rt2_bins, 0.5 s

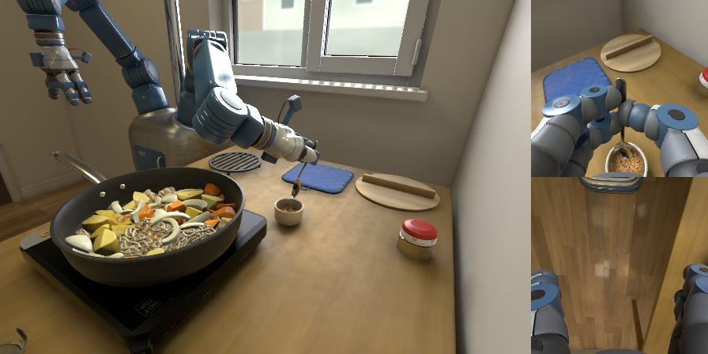R 441 75 245, 0 0 -100, 0 100 0, 115, tips 0 -72 116, 15 70 117, -15 70 117. L 279 708 162, -81 39 -44, 47 88 -7, 0, tips 0 10 108, 15 -8 111, -15 -7 111. Camera 794 919 353, -78 -47 -42, -53 85 2

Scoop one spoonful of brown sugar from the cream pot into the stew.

0 128 128 128 128 128 128 0 128 128 128 128 128 128 128 128 128 129 129 108 130 134 128 255 128 129 129 128 127 128 128 127 129
